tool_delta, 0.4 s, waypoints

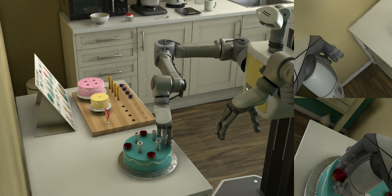R 75 852 1304, 0 100 0, 5 0 -100, 24, tips 15 29 134, 26 69 135, 6 68 135, -11 46 60. L 275 603 979, -1 100 0, 97 1 23, 104, tips 9 10 133, 25 -112 135, 6 -113 135, -11 -113 131. Base. Camera 947, 0 45 89, 100 1 0

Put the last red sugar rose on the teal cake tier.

R500500498500500501522t498489500i500514499m500512500r500499506 L500500500499500500500 B500500500
